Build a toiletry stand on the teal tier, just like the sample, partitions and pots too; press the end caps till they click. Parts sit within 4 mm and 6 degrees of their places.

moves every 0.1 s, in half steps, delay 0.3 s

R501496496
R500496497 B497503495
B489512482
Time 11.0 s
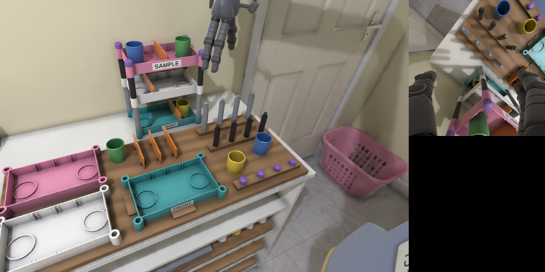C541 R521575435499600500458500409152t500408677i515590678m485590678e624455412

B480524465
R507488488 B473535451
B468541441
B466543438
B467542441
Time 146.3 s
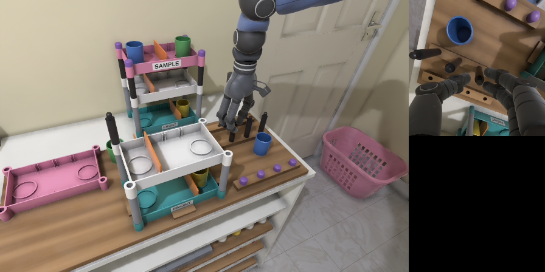C541 R534617404500600500430500429024t500476677i515523678m485523678e636495392

Rt500505500i500492500m500493500
Ri500490500m500490500
Rt500505500i500495500m500496500
Rt500505500i500496500m500495500
Rt500502499i500498499m500499499
Rt500511496i500490497m500491497
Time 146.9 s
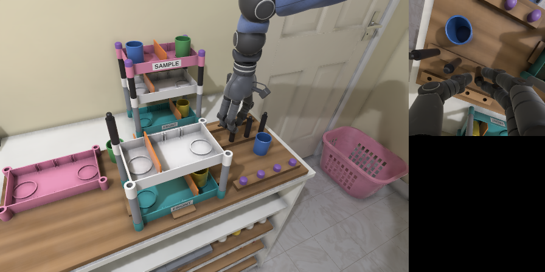C541 R534618403500600500430500429014t500480677i515516678m485516678e635496392

Rt500520490i500483493m500484493
Rt500526487i500480491m500480491
R501486498t500523488i500483492
R501466498t500522489i500485493
R499444497t500520490i500486494m500481492
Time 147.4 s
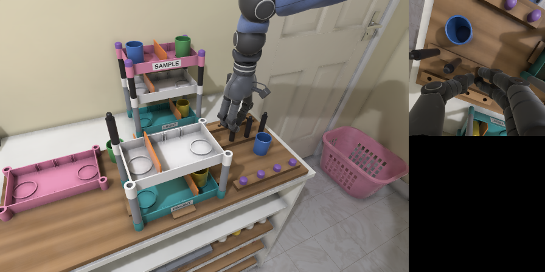C541 R534618403500600500430500429004t500486675i515510677m485514677e635496392

R499428497i500487494e509472489
R499418497t500519491i500487495m500482493e508466486
R499408497501504498500i500488495e506464485
R499406497501506498500t500518491e504464484
R498414495500506500500t500518492m500483493e502468486
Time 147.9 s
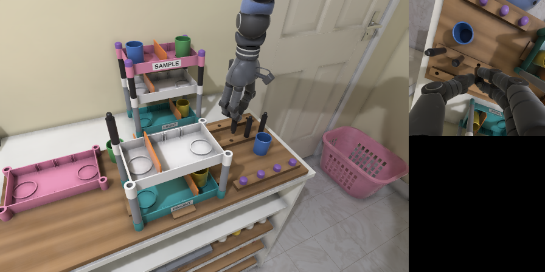C541 R534608404500600500430500429003t500486675i515510676m485514677e638491390

R495424491498506499500t500517492i500489495e497470486
R489432485499506497500t500516492m500484493e487452479
R480440475501506498500t500516493i500490496m500484494e478442474
R472442463501506498500m500485494e476454479
R467450454501506498500t500515493e473470487
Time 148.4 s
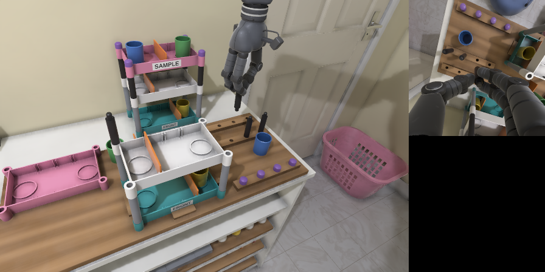C541 R534585403500600500427500432003t500486675i515510677m485514677e640481386

R459458447500508500500i500491496e467476491
R451464439500508500500e458460481
R444470430500508500500e449448472
R441476422500510500500t500514494m500486494e446462478
R438480419500510500500e444478488
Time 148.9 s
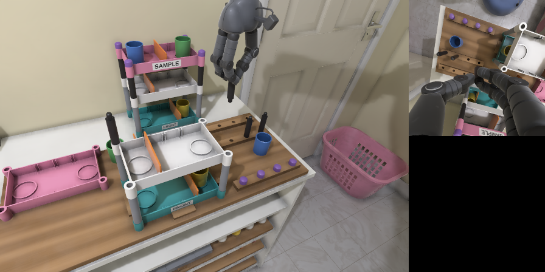C541 R524570391500600500422500438004t500486675i515510677m485514677e632469380

R436488418499510502500i500492497e441488491
R436494418497510501500e438490492
R436496418497510501500e435492491
R435496417499510502500t500513494
R435498415500508500500
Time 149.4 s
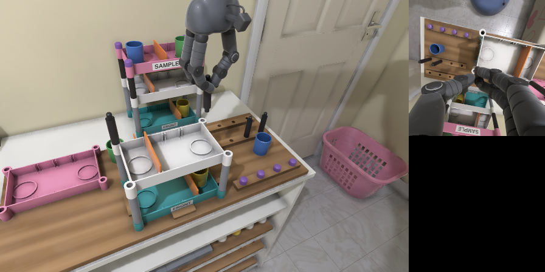C541 R507565370501600501416501445004t500486675i515510677m485514677e616458374

R437500416500508500500e428496486
R436502418499508502500e430496482
R436500418499508502500e430500482
R441502422499508502500e431504483
R448506431e438506483
